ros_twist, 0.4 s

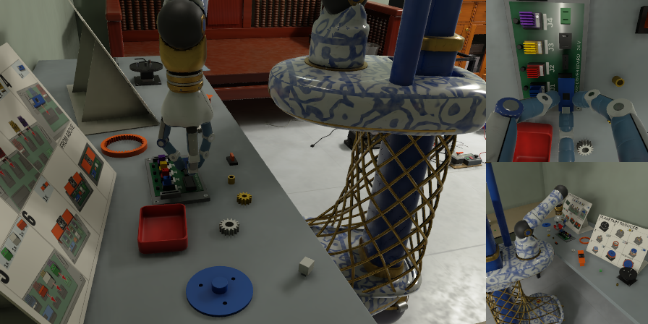R 387 394 59, -2 -4 -100, -98 22 1, 17, tips 0 -18 146, 14 8 146, -14 7 145. Base. Camera 290 1082 427, 0 -89 -46, -100 -1 3

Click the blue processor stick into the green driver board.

twist: {linear: {x: -0.002, y: 0.007, z: -0.039}, angular: {x: 0.00, y: 0.00, z: 0.00}}
gripper: {position: 0.002}
thumb: {thumb_x: 0.000, thumb_y: 0.000, thumb_z: 0.000}
index: {index_x: 0.000, index_y: 0.000, index_z: 0.000}
middle: {middle_x: 0.000, middle_y: 0.000, middle_z: 0.000}
cmd_vel: {linear: {x: 0.000, y: 0.000}, angular: {z: 0.000}}
